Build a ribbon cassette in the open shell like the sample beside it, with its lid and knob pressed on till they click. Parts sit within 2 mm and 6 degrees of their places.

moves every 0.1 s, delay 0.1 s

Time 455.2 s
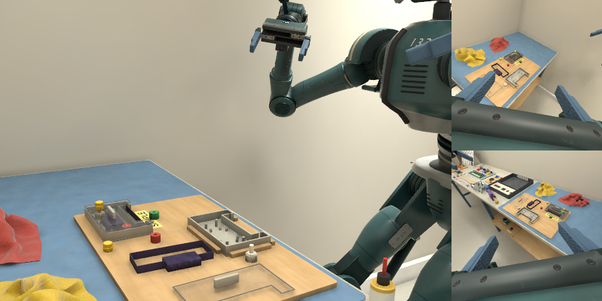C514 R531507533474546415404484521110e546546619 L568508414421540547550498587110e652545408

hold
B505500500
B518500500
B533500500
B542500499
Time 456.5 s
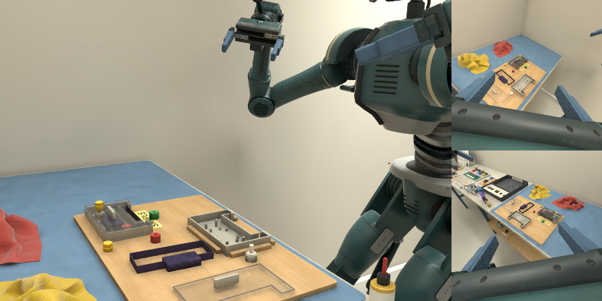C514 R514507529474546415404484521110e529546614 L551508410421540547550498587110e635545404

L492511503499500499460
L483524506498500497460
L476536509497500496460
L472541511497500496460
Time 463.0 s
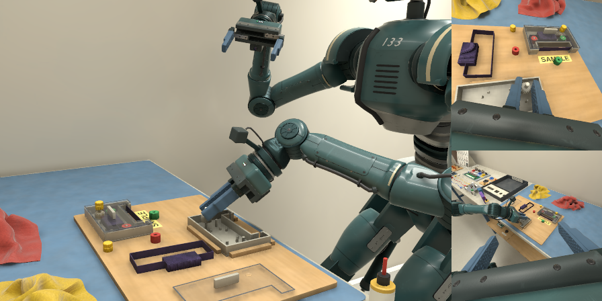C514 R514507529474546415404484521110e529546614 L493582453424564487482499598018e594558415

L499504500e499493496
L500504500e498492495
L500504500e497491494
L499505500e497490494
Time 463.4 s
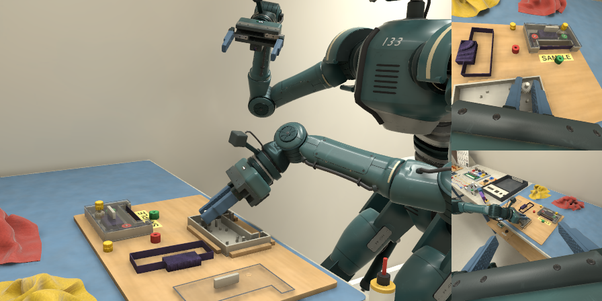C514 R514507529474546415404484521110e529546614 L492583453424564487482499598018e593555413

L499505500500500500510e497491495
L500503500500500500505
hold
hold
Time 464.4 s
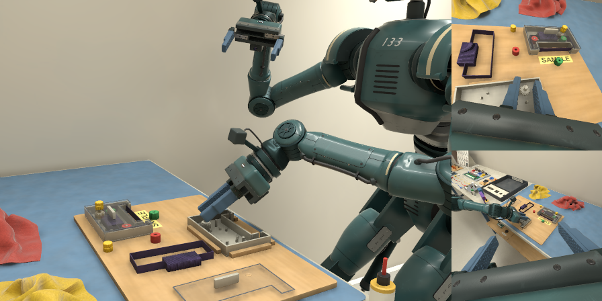C514 R514507529474546415404484521110e529546614 L491580452425564485480499598031e590551412

L471498482501487498500
L464499478501484498500
L464501478501483497500
L467502480501484498500e469491519
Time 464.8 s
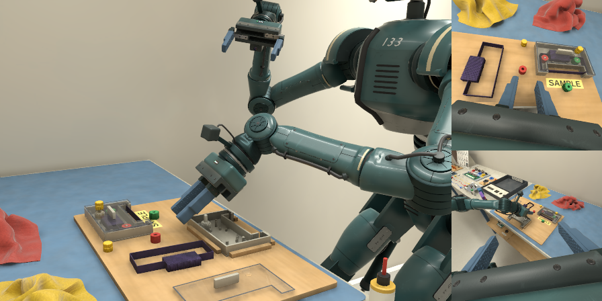C514 R514507529474546415404484521110e529546614 L477580444432567471460499592031e578552420

L477505485500489499500e478489512
L488508491500494499500e488493506
L496507497e496498503
L499503499500499500500e499499501
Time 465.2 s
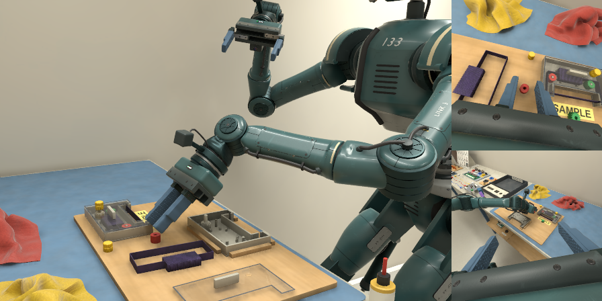C514 R514507529474546415404484521110e529546614 L471583439436568464450500587031e572549423

L500500500
hold
hold
L499504500
L499508500e500498498
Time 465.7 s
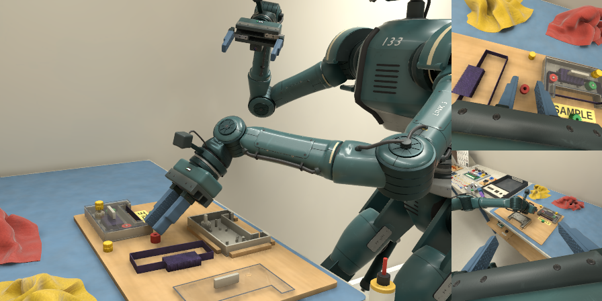C514 R514507529474546415404484521110e529546614 L471583439436568463450500587031e572548423

L500508500e499496497
L500504499500500500479e499495497
Le500497498
L500501499
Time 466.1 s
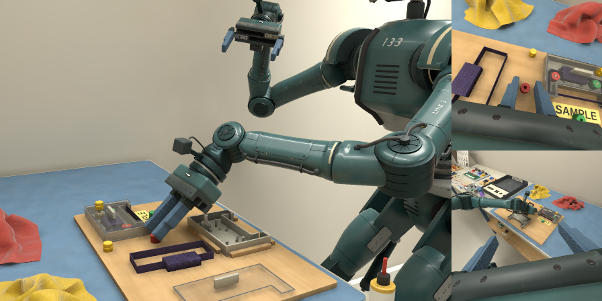C514 R514507529474546415404484521110e529546614 L471585439436568464450500587019e572547422

hold
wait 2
L500499500500500500493
L500491500
L502481500500499500500
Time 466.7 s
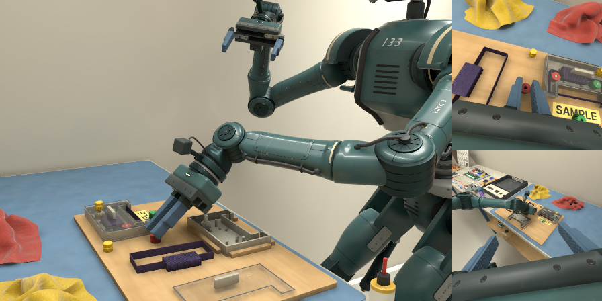C514 R514507529474546415404484521110e529546614 L471584439436568464450500587017e572547422

L511475498500493500500e498485493
L523476497500486500500e497479491
L535484496500478500500e497480492
L543493494500473500500e496484495
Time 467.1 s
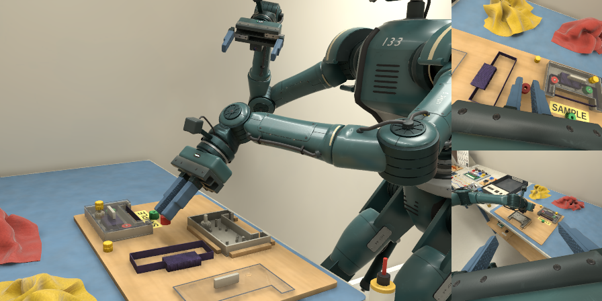C514 R514507529474546415404484521110e529546614 L479575438444568453435499576017e571540419

L547498494500471500500e496486497
L548500494500471499500e495487499
L548503494500471499500e495489500
L546505494500472499500e496491500
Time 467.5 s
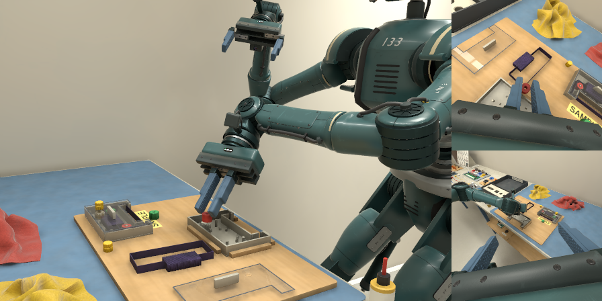C514 R514507529474546415404484521110e529546614 L499575436467568434410500544017e569534418

L536509495500477499500e497494501
L525512497500484499500e498497501
L513509499500492500500e498500502
L505504500500497500500e500501500
